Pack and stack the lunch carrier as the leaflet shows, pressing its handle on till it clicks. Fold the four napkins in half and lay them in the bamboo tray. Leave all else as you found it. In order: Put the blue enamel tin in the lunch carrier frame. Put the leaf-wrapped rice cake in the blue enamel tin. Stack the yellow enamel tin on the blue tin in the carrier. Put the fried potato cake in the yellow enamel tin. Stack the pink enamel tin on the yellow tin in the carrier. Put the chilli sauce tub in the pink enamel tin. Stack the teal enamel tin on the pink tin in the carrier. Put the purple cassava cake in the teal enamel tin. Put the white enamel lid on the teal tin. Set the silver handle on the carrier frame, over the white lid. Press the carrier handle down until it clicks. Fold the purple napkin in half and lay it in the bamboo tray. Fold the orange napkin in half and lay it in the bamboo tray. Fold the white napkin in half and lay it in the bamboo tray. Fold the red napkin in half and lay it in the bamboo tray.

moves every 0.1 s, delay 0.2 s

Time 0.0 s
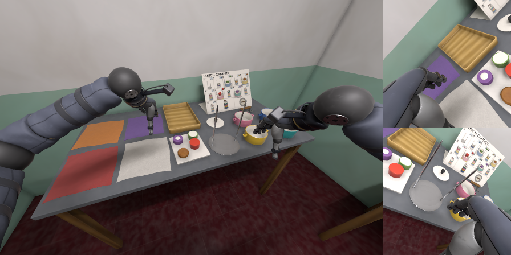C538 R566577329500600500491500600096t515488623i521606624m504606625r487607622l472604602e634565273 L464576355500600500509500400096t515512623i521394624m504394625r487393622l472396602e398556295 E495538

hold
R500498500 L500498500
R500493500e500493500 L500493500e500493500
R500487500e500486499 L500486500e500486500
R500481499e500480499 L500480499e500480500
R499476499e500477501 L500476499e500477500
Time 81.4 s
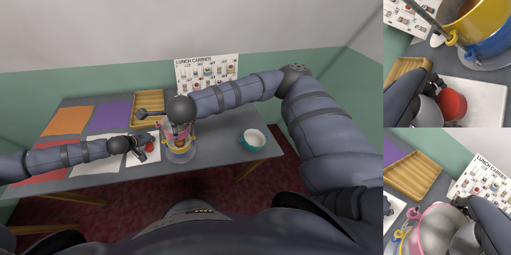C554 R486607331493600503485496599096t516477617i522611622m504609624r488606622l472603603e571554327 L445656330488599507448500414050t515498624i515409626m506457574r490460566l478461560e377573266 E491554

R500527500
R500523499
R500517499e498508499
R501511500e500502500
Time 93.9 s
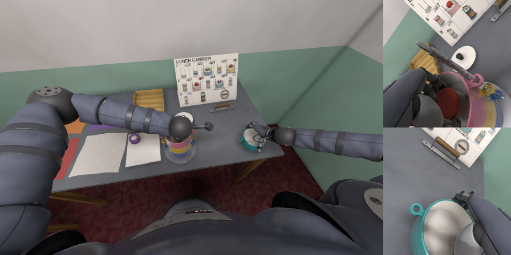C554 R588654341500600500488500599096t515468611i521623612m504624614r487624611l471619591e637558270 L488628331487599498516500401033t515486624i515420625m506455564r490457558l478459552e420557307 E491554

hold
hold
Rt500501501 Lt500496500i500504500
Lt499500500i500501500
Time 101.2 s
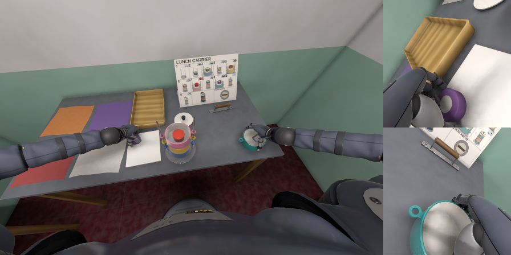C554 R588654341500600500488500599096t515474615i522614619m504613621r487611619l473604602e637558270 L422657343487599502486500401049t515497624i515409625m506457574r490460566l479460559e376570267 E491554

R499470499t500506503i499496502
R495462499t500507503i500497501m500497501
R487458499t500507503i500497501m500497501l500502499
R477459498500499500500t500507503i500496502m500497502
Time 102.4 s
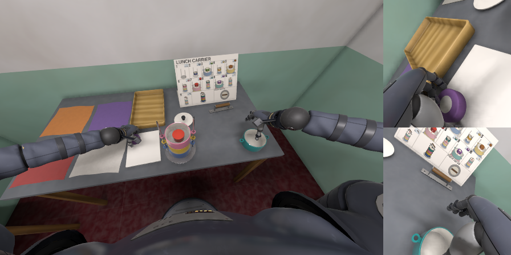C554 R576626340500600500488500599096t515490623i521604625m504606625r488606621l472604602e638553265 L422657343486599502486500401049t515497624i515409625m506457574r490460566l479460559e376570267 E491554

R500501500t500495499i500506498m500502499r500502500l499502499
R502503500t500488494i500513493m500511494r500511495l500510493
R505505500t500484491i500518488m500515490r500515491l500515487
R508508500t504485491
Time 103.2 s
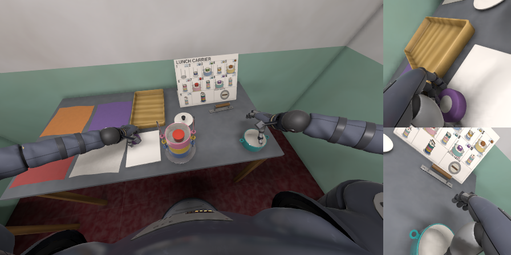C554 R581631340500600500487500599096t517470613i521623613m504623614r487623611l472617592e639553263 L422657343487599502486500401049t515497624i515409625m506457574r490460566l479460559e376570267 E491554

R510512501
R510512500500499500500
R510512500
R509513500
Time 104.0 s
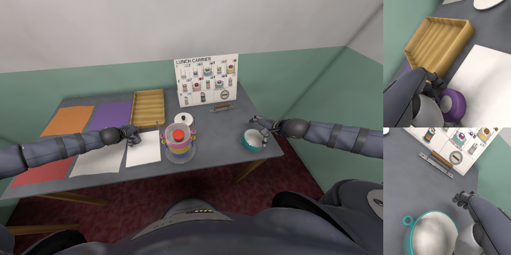C554 R588641341500600500486500599096t515470612i521623613m504624614r487624610l472618592e639554263 L422657343487599502486500401049t515497624i515409625m506457574r490460566l479460559e376570267 E491554

R500518500
R500518500
R500517500
R500514500
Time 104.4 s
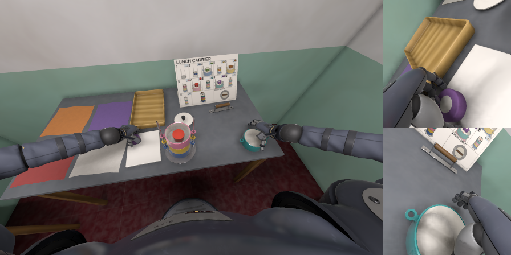C554 R589651341500600500486500599096t515470612i521623613m504624614r487624610l472618591e638557267 L422657343487599502486500401049t515497624i515409625m506457574r490460566l479460559e376570267 E491554

R500509500
hold
Rt501501501
R501502500500500500500t501502501
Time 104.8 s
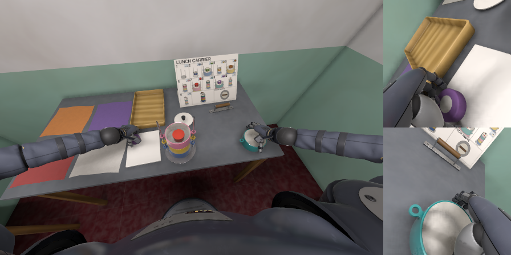C554 R589655341500600500486500599096t514469611i521623613m504624614r487624610l472618591e637558269 L422657343487599502486500401049t515497624i515409625m506457574r490460566l479460559e376570267 E491554

Rt501502501
hold
Rt500506504i500495504m500495504r500494504l500495505
Rt500511507i500489508m500488508r500488509l500488510
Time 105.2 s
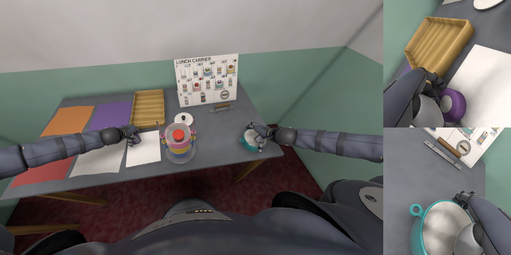C554 R589655340500600499486501599096t515468611i521623613m504624614r487624610l471618591e637558270 L422657343487599502486500401049t515497624i515409625m506457574r490460566l479460559e376570267 E491554

Rt500512507i500488508m500488508r500488508l500488509
Rt500507505i500489507m500487507r500487507
Rt500501501i500497501m500502499r500497501l500501499
Rt500503501i500495501m500503497
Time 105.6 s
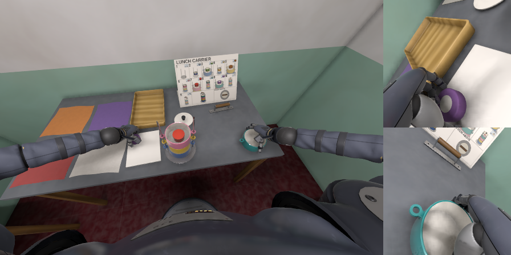C554 R589655341500600500486500599096t515473614i521617618m504614622r487612619l472606601e637558270 L422657343487599502486500401049t515497624i515409625m506457574r490460566l479460559e377570267 E491554

Rr500503499
Rt500507502i500493503m500496501r501500500l500497502
Rt499505502r500499500
hold
Ri500491504
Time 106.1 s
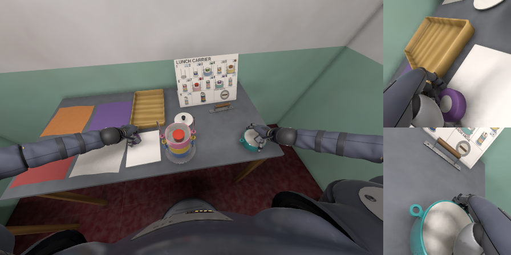C554 R589655341500600500486500599096t516476616i521616618m504614620r488612619l471608600e637558270 L422657343487599502486500401049t515497624i515409625m506457574r490460566l479460559e376570267 E491554

hold
Rt499503501i499490504m500496501
hold
Rt499504502i499489505
Rt499504502i499488505m501495502
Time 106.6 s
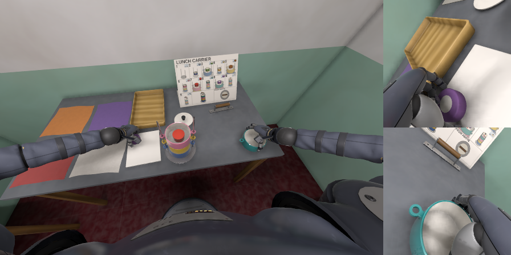C554 R589655341500600501486499599096t515479617i521615619m504613621r487610619l471605601e637558269 L422657343487599502486500401049t515497624i515409625m506457574r490460566l479460559e376570267 E491554

hold
Rt499507503i499487505
hold
Rt499509503i499486505m500494501
hold
Rt499510503i499484505m500493501r500499501
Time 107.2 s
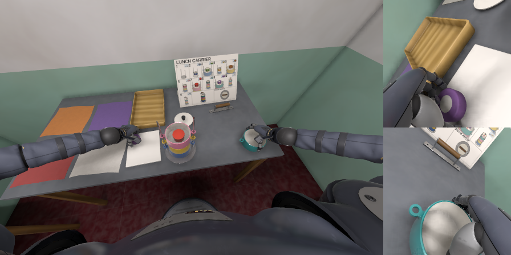C554 R589654341500600501485499599096t515479618i521615619m504613622r487610619l471605601e637558269 L422657343487599502486500401049t515497624i515409625m506457574r490460566l479460559e377570267 E491554

hold
Ri499486505r500498501
Rt499508503i499487505r500496501
hold
Rt499508502i499485505
hold
R500502500
R500500500
R500498500
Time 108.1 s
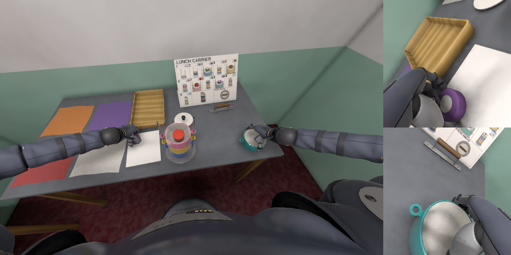C554 R589654341500600500485500599096t515480618i521614619m504612622r487609620l471605601e637558270 L422657343487599502486500401049t515497624i515409625m506457574r490460566l479460559e376570267 E491554

R501495500
R500493500
R500492500
R499492500t497507502m501492502r501497501
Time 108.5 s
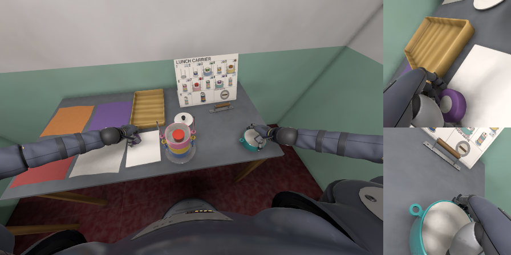C554 R589654340500600500486500599096t516480618i521614619m504612622r487609620l471605601e637558269 L422657343487599502486500401049t515497624i515409625m506457574r490460566l479460559e376570266 E491554

R500492500
R500492500
R500494500
R500495500
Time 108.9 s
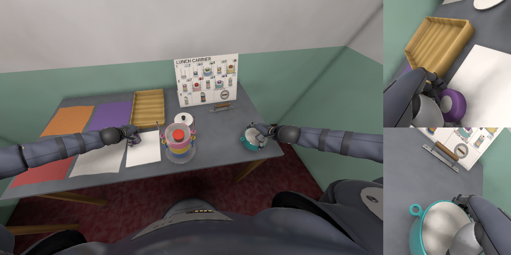C554 R589650340500600500486500599096t516480618i521614619m504612622r488609620l471605601e638556267 L422657343487599502486500401049t515497624i515409625m506457574r490460566l479460559e376570267 E491554

hold
hold
R500499500t496508502i498486505r501496502
R500496500
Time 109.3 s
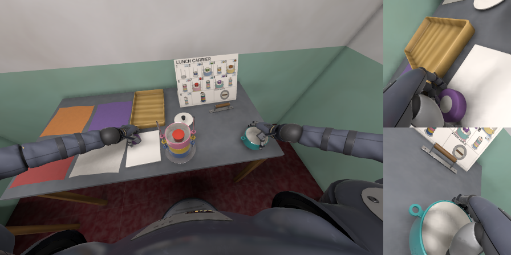C554 R589649340500600500486500599096t516480618i521614619m504612622r488609620l471605601e638556266 L422657343487599502486500401049t515497624i515409625m506457574r490460566l479460559e376570267 E491554

R500491500
R500484499r501493502
R499476499
R497467500
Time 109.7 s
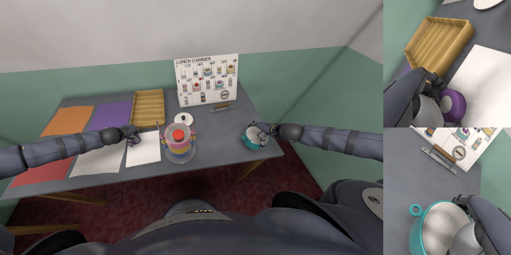C554 R589647340500600500485500599096t515480618i521614619m504612622r488609620l471605601e638555266 L422657343486599502486500401049t515497624i515409625m506457574r490460566l479460559e376570267 E491554

R493461499
R483460498
R473462497499499500500
R465464497
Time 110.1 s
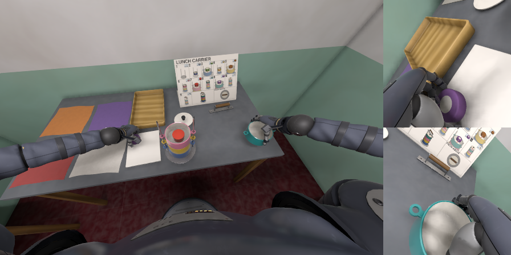C554 R587634340500600500486500599096t515480618i521614619m504612622r488609621l471605601e639552260 L422657343486599502486500401049t515497624i515409625m506457574r490460566l479460559e376570267 E491554

R462466497
R462467497
R463467497499499500500
R463467497e490498531 Le500500500
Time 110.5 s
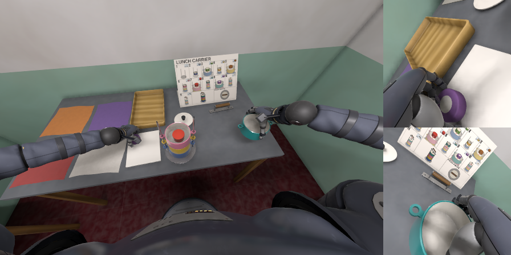C554 R574618339500600499485501599096t515480618i521614619m504612622r488609621l471605601e639552264 L422657343486599502486500401049t515497624i515409625m506457574r490460566l479460559e376570267 E491554

R462467497e488495535
R462467497500499500500e484494538
R462468496e481494539
R462467496499499501500i499485505m501493501r501493502e477489538
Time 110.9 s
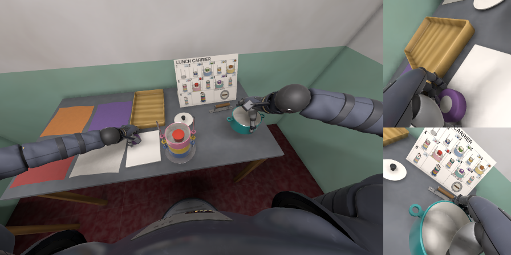C554 R555602337500600499484501599096t515480618i521614619m504612622r488609621l471605601e632552282 L422658343486599502486500401049t515497624i515409625m506457574r490460566l479460559e376571267 E491554

R462467496
R460471497499499500500
R457476496
R454485496
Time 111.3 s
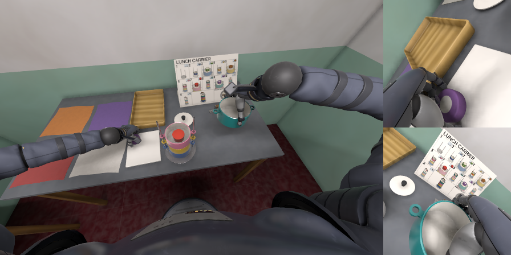C554 R541589336499600498483502599096t515479618i521613619m504612622r488608621l471605601e625548294 L422657343486599502486500401049t515497624i515409625m506457574r490460566l479460559e376570267 E491554

R452494496
R450498495e451492535
R450499495e449491530
R450500495e448492525
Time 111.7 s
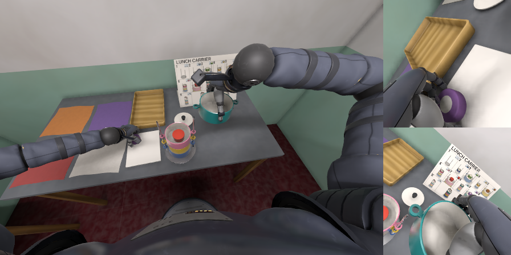C554 R521583334500600497482503598096t515479618i521613619m504612622r488608621l471605601e607543312 L422657343486599502486500401049t515497624i515409625m506457574r490460566l479460559e376570267 E491554

R451501495
R455501495
R461503496
R472511497
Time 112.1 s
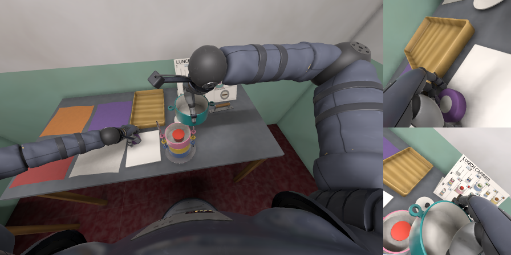C554 R497583332500600497482503598096t515479618i521613619m504612622r488608621l471605601e579540325 L422657343487599502486500401049t515497624i515409625m506457574r490460566l479460559e376570267 E491554

R484519498
R493523499
R499522500e498510501
R501517500e500506500
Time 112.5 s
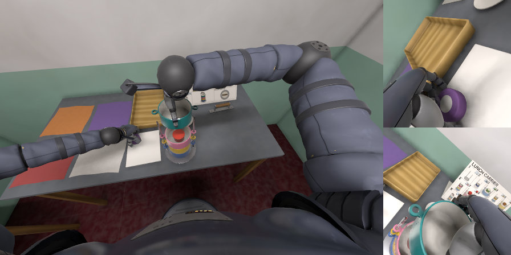C554 R487587331500600497482503598096t515479618i521613619m504612622r488608621l471605601e570542327 L422657343487599502486500401049t515497624i515409625m506457574r490460566l479460559e377570267 E491554

R500510500
R500505499
hold
hold
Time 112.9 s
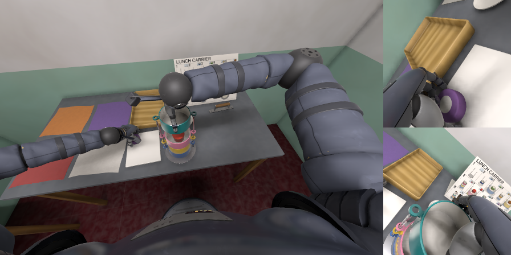C554 R486595331500600497482503598096t515479618i521613619m504612622r488608621l471605601e570545327 L422657343487599502486500401049t515497624i515409625m506457574r490460566l479460559e376570267 E491554

hold
R500502500501500500500
R500504500502501500500
R500507500502501499500
R500510500502501499500
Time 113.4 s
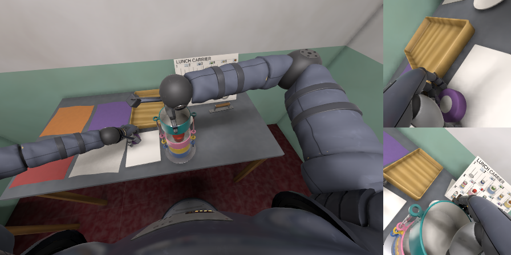C554 R486596331499600498482502598096t515479618i521613619m504612622r488608621l471605601e570546327 L422657343487599502486500401049t515497624i515409625m506457574r490460566l479460559e376570267 E491554

R500512500
R501512499
R501512499
R500512500
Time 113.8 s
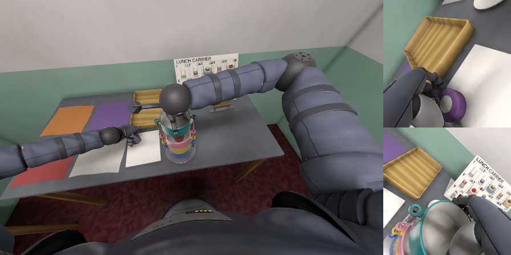C554 R486600331500600501484500599096t515479618i521613619m504612622r488608621l471605601e568548327 L422657343487599502486500401049t515497624i515409625m506457574r490460566l479460559e376570267 E491554

R500512500
R500513500
R500512500m501492502r500494502
R501510499
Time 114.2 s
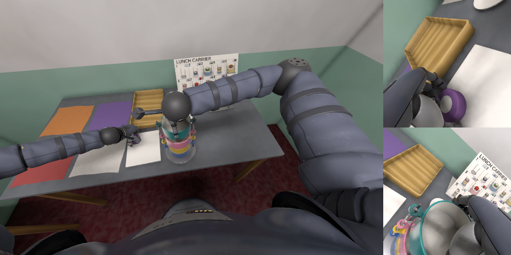C554 R486605331500600500484500599096t515479618i521613619m504612622r488608621l471605601e568551327 L422657343487599502486500401049t515497624i515409625m506457574r490460566l479460559e376570267 E491554

R501508499
R500506500e499500500
R500505500
R500505500
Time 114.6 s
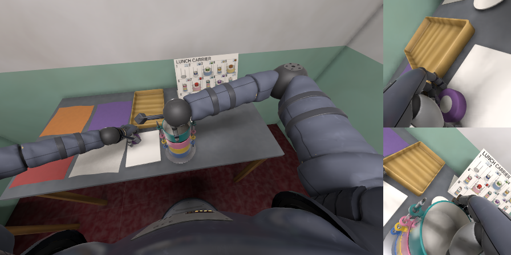C554 R486610331500600500484500599096t515479618i521613619m504611623r487608621l471605601e568554327 L422657343487599502486500401049t515497624i515409625m506457574r490460566l479460559e376570267 E491554

R500505500
R500504500
hold
hold
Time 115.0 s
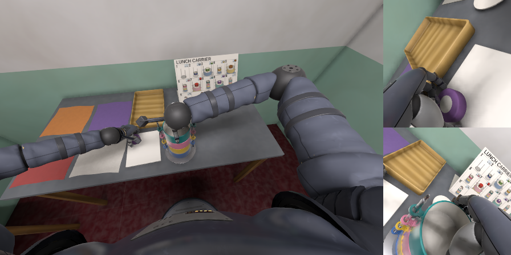C554 R486613331500600501484500599096t515479618i521613619m504611623r487608621l471605601e568556327 L422657343487599502486500401049t515497624i515409625m506457574r490460566l479460559e376570267 E491554

hold
Rt499505502i500493503m501496501r501497501
Rt500499500i500500501m500500501r500500501
Rt499498499i500501499m500501499r500501499l500502499
R500500500t499498499i500501499m500502498r500502498l500503498
Rt500497498i499502498m500504497r500503497l500504497
Rt499493496i499507494m500511492r500510493l500508494
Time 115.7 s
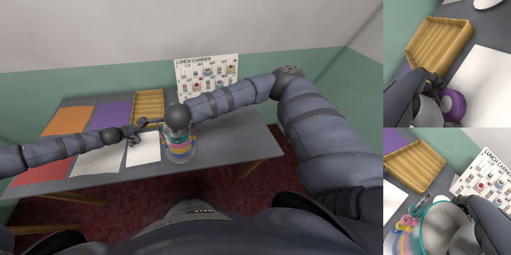C554 R486614331500600501484499599096t516477617i522616619m504613623r487610621l471606601e568556327 L422657343487599502486500401049t515497624i515409625m506457574r490460566l479460559e376570267 E491554

Rt499493495i499508494r500513491l500510492
Rt499494495i500504497m500506495r500510493l500509492
Rt500499499
Rt500501501
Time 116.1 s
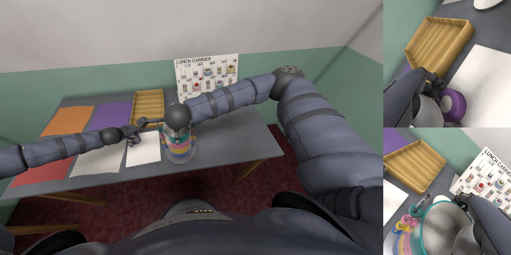C554 R486614331500600501484500599096t515469613i521623613m504624615r487621612l471616593e568556327 L422657343487599502486500401049t515497624i515409625m506457574r490460566l479460559e376570267 E491554

hold
hold
R500496500
R500491500
R501483500
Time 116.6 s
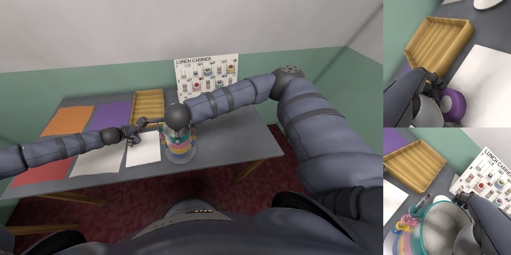C554 R486614331500600500484500599096t515470613i521623613m504624614r487624610l471618591e568556327 L422657343487599502486500401049t515497624i515409625m506457574r490460566l479460559e376570267 E491554

R501475499
R500465500e501479500 Le500500500
R500460501500498500500t500502501r500498502l500500499e503474499
R501461507500494500500t500504502i500498501m500498501
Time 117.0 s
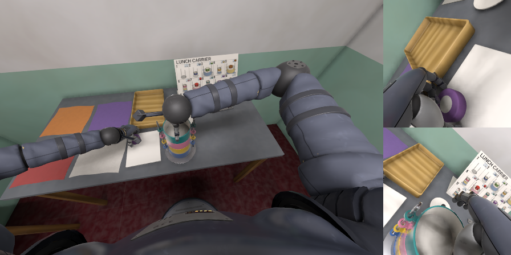C554 R486605331500600500484500599096t515470613i521623613m504624614r487624610l471618591e568552327 L422657343487599502486500401049t515497624i515409625m506457574r490460566l479460559e376570267 E491554

R503467514500490500500i500497503m500496503r500497502l500498502
R505481521500486500500t500502501i500499501m500499501r500497502
R505493525500482500500t500506503i500497502m500498501r500495503l500498502
R505500527500481500500t500503502i500495503m500496503
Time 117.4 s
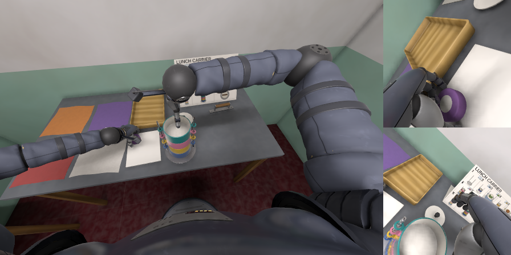C554 R487589337500600501470499595096t515473615i521621615m504621616r487621613l472616594e575543326 L422657343487599502486500401049t515497624i515409625m506457574r490460566l479460559e377570267 E491554

R505500527500482500500t500502502i500495504m500495504r500496503l500496503
R505500526500482500500t500501501i500496503m500495503r500497503
R505500526500482501500t500502501i500495503m500495503r500496503l500496503
R505500526500482501500t500503501i500495503m500495503r500496502
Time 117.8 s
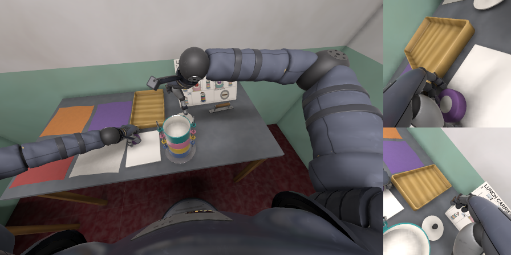C554 R489589347501600500447500585096t515477617i521616618m504617619r487616616l472612596e582545324 L422657343487599502486500401049t515497624i515409625m506457574r490460566l479460559e376570267 E491554

R506500526500481500500t500503502i500495503m500496503r500495503l500496503e508501497
R505500526500481500500t500503502i500496502m500496503
R504501526501482500500t500503502i500496503m500495503r500496503l500496503
R503509528501482500500t500506503
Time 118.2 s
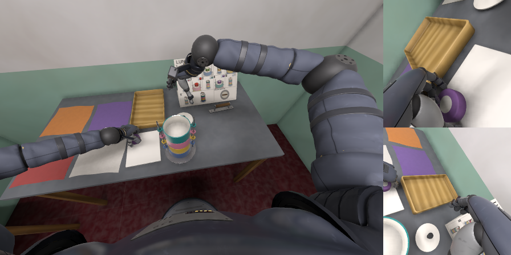C554 R491589358500600500426500567096t515480619i521610622m504612623r488611619l472608599e587546323 L422657343487599502486500401049t515497624i515409625m506457574r490460566l479460559e376570267 E491554

R501518530500482500500i500497502m500497501r500497501
R498529531500483500500t500504502i500499500
R496537531500485500500t501505501i500497501m500497500r500498500l500499501
R495542528501487500500t501501500i500499500m500499500
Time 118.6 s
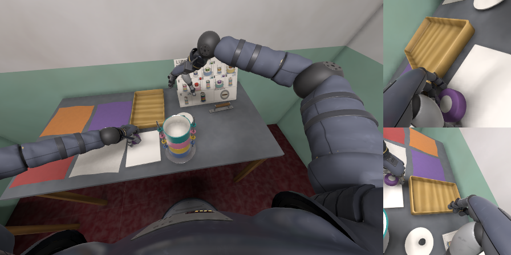C554 R492594371500600500411501545096t515486622i521607624m504607625r488607622l472605602e585551324 L422657343486599502486500401049t515497624i515409625m506457574r490460566l479460559e376570267 E491554

R495544523501489500500t500504501m500499500
R497545515501493500500t500510503i500496502m500498501e482521500
R499544507501497500500t500518504i500492502m500495501
R501537502t500519504i500489503m500494501
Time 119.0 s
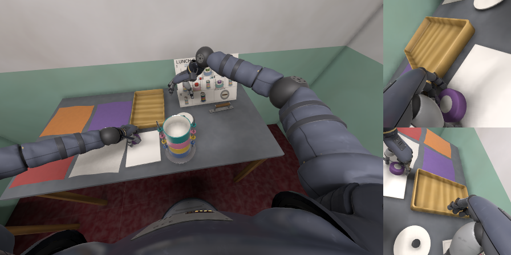C554 R490613382500600499404500528096t515490623i521605624m504605625r488606622l472604602e574562326 L422657343486599502486500401049t515497624i515409625m506457574r490460566l479460559e376570266 E491554

R501529500t500491498i500504499m500502500
R500519500i500507498
R500512500i500508498
R500505500t500494498
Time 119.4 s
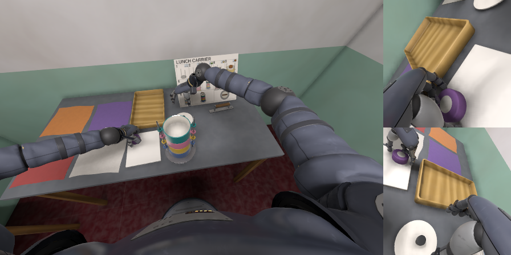C554 R490628383500600500404500526088t515499626i521601626m504603626r488606622l472604602e570570325 L422657343486599502486500401049t515497624i515409625m506457574r490460566l479460559e376570267 E491554

hold
hold
hold
hold
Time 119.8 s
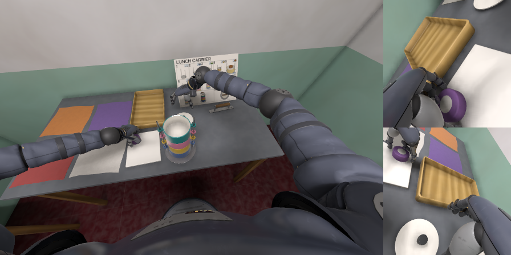C554 R490630383500600500404500526096t515489623i521606624m504605626r488606622l472604602e570572324 L422657343487599502486500401049t515497624i515409625m506457574r490460566l479460559e376570267 E491554

Ri501500500r500499500
Ri502500500r500481501l501492504
Ri502500500m501501499r501449487l503463506
Rt500499500i502500500m502501500r502438457l507439486
Rm502501500r502459447l506448460
Rl504474456
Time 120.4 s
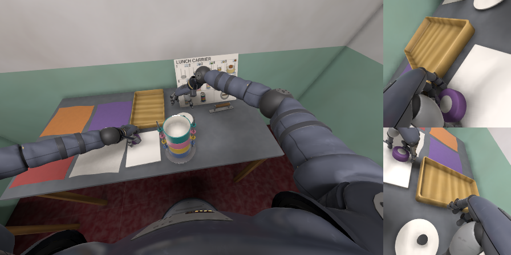C554 R490630383500600500404500527096t515488623i523605624m505606625r488567616l474578610e570572324 L422657343487599502486500401049t515497624i515409625m506457574r490460566l479460559e376570267 E491554

Rr501499488l500496473
Rr500500498l500501489
Rr500500498 Lt500496500i500504500
Rr500500496l501500497 Lt500488500i500511500
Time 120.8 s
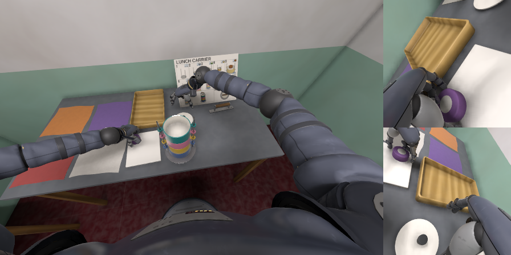C554 R490630383500600500404500527096t515487623i524605624m506606626r490540570l478538563e570572324 L422657343487599502486500401049t515497624i515409625m506457574r490460566l479460559e376570267 E491554

Rr500500498 Lt500488500i500511500
Rr500500499 Lt500489500i500511500
Lt500499500i500502500
Lt501497500i501504500m500500497r500500498l500500498
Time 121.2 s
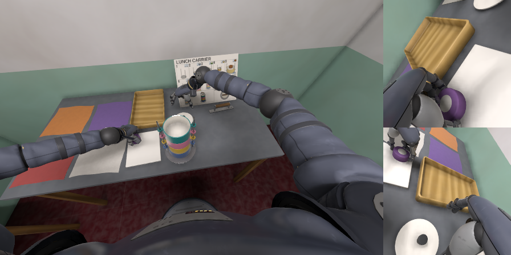C554 R490630383500600500404500527096t515487623i524605624m506606626r490540567l479539559e570572324 L422657343487599502486500401035t515487624i515418625m506457574r490460566l479460559e376570267 E491554

Lr500500497
Lt501494500i501506500m500500497l500500497
Lm500500497r500500497
Li500506499m500500497r500500497l500499498
Lm500500497l500499498
Rt500501500i500498501 Lt500494499m500500497r500499498l500499498
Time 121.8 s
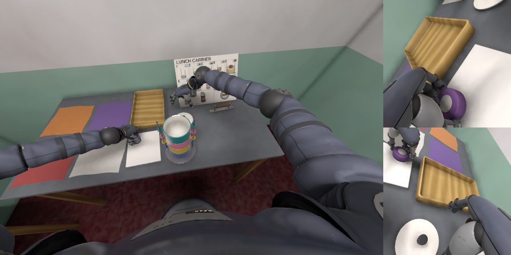C554 R490630383500600500404500527096t515487623i524605624m506606626r490540567l479539559e570572324 L422657343487599502486500401034t515487625i515419626m506457570r491460562l479460556e376570267 E491554

R500503500t500506502i500495502m500497500r500501499 L500496500
R500507499t500504501i500494501 L500492500
R500511499t500505501m500496500 L500484500m500499499r499499499
R500513500t500505501i500497500m500496500 L500476500
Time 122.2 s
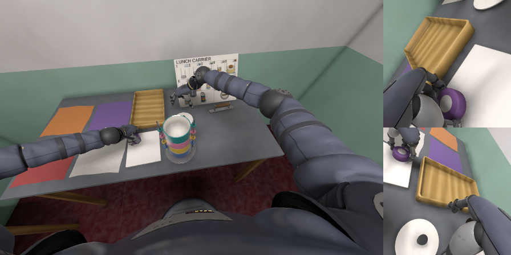C554 R490630383500600500404500527096t515489623i524604625m506606626r490540566l479539559e570572324 L422657343487599502486500401034t515487624i515419625m506457567r491459560l478459554e376570266 E491554

R501514500i500497500m500495500 L501468500
R501515499t500507500i500496500m500492500 L503461500
R501514499t500508500m500495500 L507456498e495479497
R501514500i500494500m500493500 L513454497e497479500
